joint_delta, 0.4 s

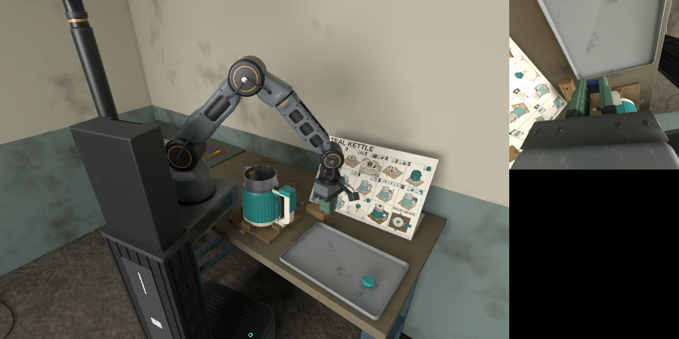R joints 69 38 103 0 38 41, 223 -431 170, 1 -1 -100, -94 35 -1, 18. Torso joints 590. Base. Camera -554 -617 736, 76 45 -47, 48 -87 -6

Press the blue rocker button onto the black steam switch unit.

R472399598500507068482 B500500500
